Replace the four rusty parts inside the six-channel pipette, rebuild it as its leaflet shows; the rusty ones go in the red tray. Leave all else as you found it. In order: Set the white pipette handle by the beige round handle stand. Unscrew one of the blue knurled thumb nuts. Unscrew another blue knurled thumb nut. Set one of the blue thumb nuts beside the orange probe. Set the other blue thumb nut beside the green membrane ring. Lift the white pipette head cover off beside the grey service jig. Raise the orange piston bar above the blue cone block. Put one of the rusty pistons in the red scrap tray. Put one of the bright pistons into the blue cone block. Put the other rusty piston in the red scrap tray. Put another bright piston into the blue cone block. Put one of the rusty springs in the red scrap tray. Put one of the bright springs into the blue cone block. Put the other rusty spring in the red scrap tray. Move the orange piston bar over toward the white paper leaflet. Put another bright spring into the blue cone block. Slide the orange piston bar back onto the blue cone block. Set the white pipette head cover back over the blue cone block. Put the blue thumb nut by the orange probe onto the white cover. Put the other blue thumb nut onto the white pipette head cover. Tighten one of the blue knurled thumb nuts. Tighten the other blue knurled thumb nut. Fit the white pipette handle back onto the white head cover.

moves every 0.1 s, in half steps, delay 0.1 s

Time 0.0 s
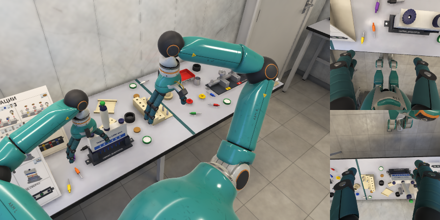C543 R509637402500600500420500440126t500425646i512574647m488574647e580601407 L439685395501600500580499561126t500575645i512426647m488426647e394644337

hold
R501492498e506484485 L500492500
R501476496502500501500e514452456 L500474500502500501500e505480498
R504458495e517422432 L501454498e511464493
R504446495502500501500e515410420 L501442496501500503500e514450490
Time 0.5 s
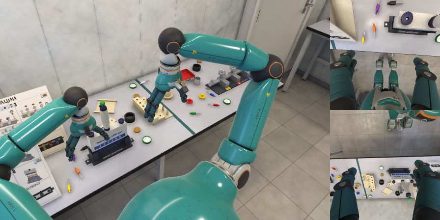C543 R510632401500600500420500439126t500425646i512574647m488574647e582592399 L439679395500600501579499561126t500575645i512426647m488426647e395639336

R501444496501500503500e509416426 L503442499501500503500e518444487
R501452498501500503500e504434455 L500452500502500501500e516448485
R502462501e502450484 L500462500e517452483
R499466504e498458499 L499468502e522456482
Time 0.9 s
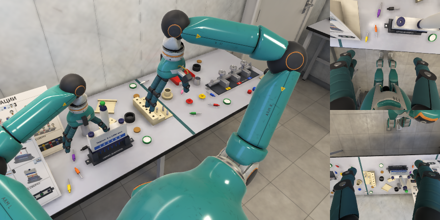C543 R510619400499600501420500439126t500425646i512574647m488574647e583576388 L439666395499600502580499561126t500575645i512426647m488426647e399627333

R495478507499500497500e493462502 L499482502498500499500e526462482
R493498508497500497500e489478507 L497504501497500497500e519482488
R493508506 L497514501497500497500
R496508505498500499500
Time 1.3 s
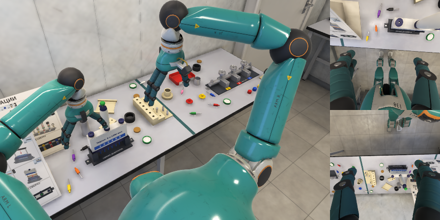C543 R509619401501600500420500439126t500425646i512574647m488574647e581571389 L439666395501600500580499561126t500575645i512426647m488426647e403623330

L499496502
hold
Rt500502500i500498500m500498500 L503494499t500497500i500503500m500503500
R485504494t500511500i500489500m500489500e488508515 L501480498501490496500t500489500i500511500m500511500e500482496
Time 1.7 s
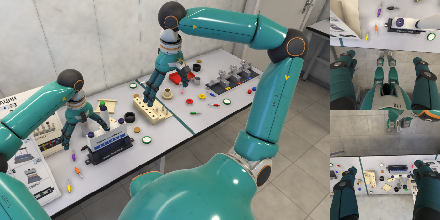C543 R509619402500600500421500439126t500426646i512573647m488573647e581571389 L439666395501600501580499561126t500574646i512427647m488427647e403623331

R467514492500498500500t500512500i500488500m500488500e471518536 L498462499501480492500t500488500i500512500m500512500e498464489
R462516492500496500500t500510499i500489499m500489499e467524543 L493464497501476492500t500490500i500511500m500511500e495468485
R469510492t500507499i500490499m500490499e472526541 L488478493502478494500t500493500i500511500m500511500
R473510492500496500500t500506500i500489500m500489500e470538551 L488488491502480494500t500494500i500511500m500511500
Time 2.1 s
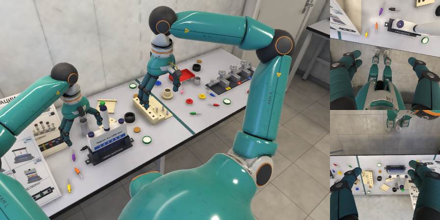C543 R501622400501600500422500438099t500440645i512556646m488556646e575576397 L437660394506600502567494574099t500560646i512444647m488444647e402617328

R477508493t500506500i500488500m500488500e465550559 L488486491501480492500t500494500i500511500m500511500
R487504500499500502500t500506500i500488500m500487500e479536539 L488488491501482492500t500494500i500511500m500511500
R496500500t500508500i500488500m500488500e492514514 L488490493500484494500t500493500i500511500m500511500
Rt500508500i500488500m500488500 L494494493499490497500t500492500i500511500m500511500
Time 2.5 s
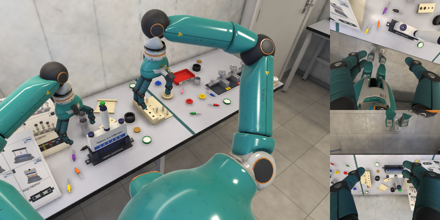C543 R499623400500600500422500437080t500447646i512544646m488543647e570583406 L435658393511599503558491581081t500553646i512455647m488455647e399617324

Rt500509500i500495500m500495500 L499496497t500491500i500505500m500505500
Rt500509500i500495500m500495500 L500502500500500500500t500491500i500505500m500505500
R499500502t500509500i500496500m500496500 Lt500491500i500504500m500504500
Rt500509500 L496498499501498498500t500492500
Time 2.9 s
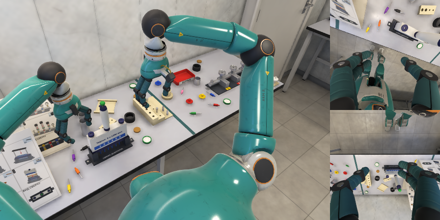C543 R499623400500600500422500437059t500459646i512536647m488535647e570583406 L435658393511599504556491582061t500541646i512463647m488463647e399617324

R498500499t500507499i500493499m500493499 L479500488499478491500t500494499i500508499m500508499
Rt500502500i500499500m500499500 L461504479500458483500t500498500i500501500m500501500
Rt500506499i500496499m500496499 L468506482499468487500t500499500i500499500m500499500
Rt500502500i500502500m500502500 L488502491500488496500
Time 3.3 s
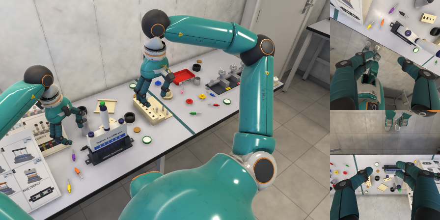C543 R498623399500600500422500437051t500464645i512532646m488532646e570583406 L429658389519598506537487592055t500538646i512466647m488466647e395619317

hold
Ri500502501 L501498503500500500500
hold
L496500499501498498500
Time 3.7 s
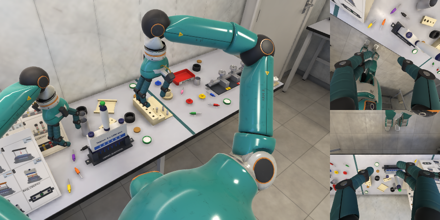C543 R499623400500600500422500437051t500466645i512534647m488534646e570583406 L429658390519598506536487592056t500538646i512464647m488464647e395619317

L482502487497480490500
R500500500 L465502474494460483500
L471502481494468487500
L488502491498486495500
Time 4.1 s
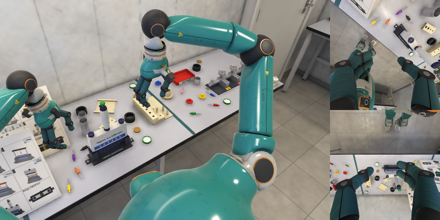C543 R498623399500600500422500437051t500466645i512534647m488534646e570583406 L424659386526596508515488598056t500538646i512464647m488464647e392620311

hold
hold
hold
hold
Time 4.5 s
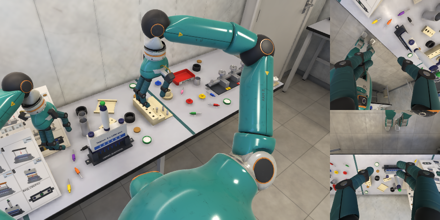C543 R498623399500600500422500437051t500466645i512534647m488534646e570583406 L424659386526596508514488598056t500538646i512464647m488464647e391621310

hold
R501500498499500502500
R500500496497498503500
R497500490495498502500
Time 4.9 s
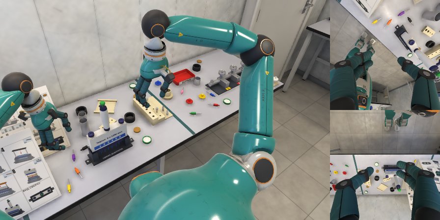C543 R498623399499600498423498437051t500466645i512534647m488534646e571584406 L424659386526596508515488598056t500538646i512464647m488464647e391620310

R497502484492498503500e501496496
R497502480490496505500e509494493
R496502477487494506500e514494492 L500498500
R493500472485494507500e510496495
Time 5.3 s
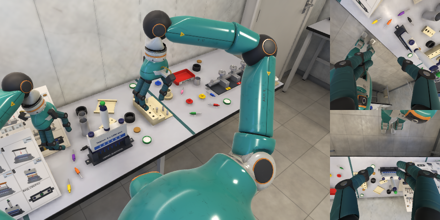C543 R497623394495599490425489435051t500466645i512534647m488534646e572583405 L424659386526596508514488598056t500538646i512464647m488464647e391621311

R494496466484494509500e510496495
R494498464481494510500e513496494
R491498460478496513500e520496493
R490492458475496514500e520496493
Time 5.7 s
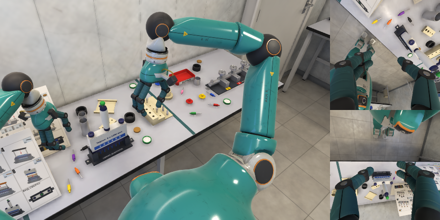C543 R496623386488597477429476434051t500466645i512534647m488534646e575582403 L424659386526596508515488598056t500538646i512464647m488464647e391621311

R489488455473496515500e518496492
R488484453472498517500e521496491
R484478451471500521500e521496491
R482472452468502522500e524498492
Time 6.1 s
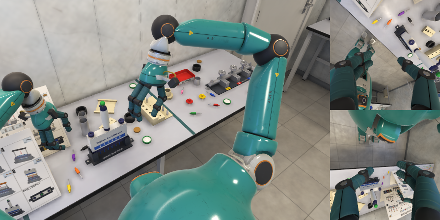C543 R492619375477587457435453441051t500466645i512534647m488534646e579581401 L424658386526596508515488598056t500538646i512464647m488464647e391621311

R480468456466506523500e525498490
R478462462465508525500e527500491
R476454467464510527500e529502492
R473446475462516528500e530502490
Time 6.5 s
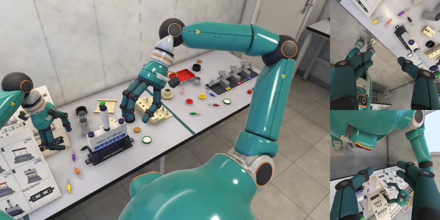C543 R487610366459567438443428460051t500466645i512534647m488534646e585580399 L424658386526596508515488598056t500538646i512464647m488464647e391621311

R471442485462520528500e530502490
R471438498461524530500e531504490
R470436512461530530500e533506491
R470438527460534526500e533510493
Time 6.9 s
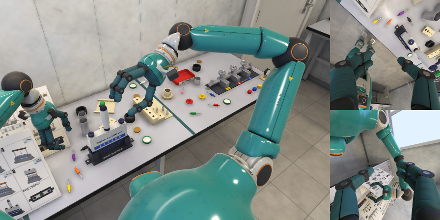C543 R480596365435536433457410494051t500466645i512534647m488534646e592581397 L424658386526596508515488598056t500538646i512464647m488464647e391620310

R474440541461536524500e533510493
R477446560459542523500e533514493
R483452573461546519500e535514492
R490468588461548513500e534518496
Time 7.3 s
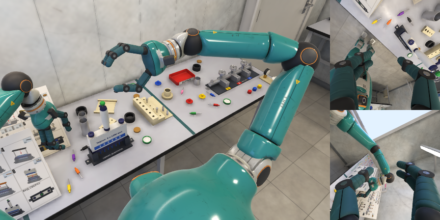C543 R474583378413505451477408532051t500466645i512534647m488534646e599584396 L424659386526596508514488598056t500538646i512464647m488464647e391621311

R497478599462550509500e534518496
R506494609464554506500e534522496
R517504613468556501500e536524496
R529516611474556495500e537528499
